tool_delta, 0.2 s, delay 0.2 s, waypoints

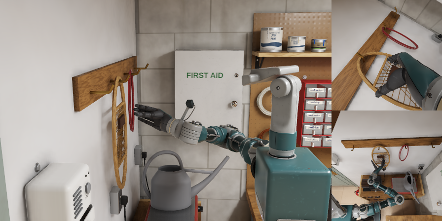R -108 285 1276, -96 -25 -11, -11 -2 99, 96, tips 15 -12 123, 21 106 124, 4 106 125, -13 107 122, -28 104 102. Camera 997, 0 22 98, 100 1 0

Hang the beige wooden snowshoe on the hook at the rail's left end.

R492505500493507505500t500500500i500500500r500500500
